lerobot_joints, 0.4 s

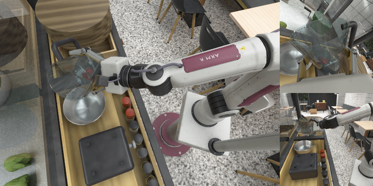R joints -24 0 112 -87 23 -138, 612 146 1261, 93 -1 -36, 29 -58 77, 111. Camera 362 340 1691, 7 -39 -92, -95 -29 5
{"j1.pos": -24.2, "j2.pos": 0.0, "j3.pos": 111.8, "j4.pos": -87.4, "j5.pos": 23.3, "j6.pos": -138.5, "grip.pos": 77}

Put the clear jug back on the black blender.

{"j1.pos": -34.5, "j2.pos": -3.2, "j3.pos": 111.7, "j4.pos": -75.5, "j5.pos": 26.9, "j6.pos": -134.4, "grip.pos": 71}
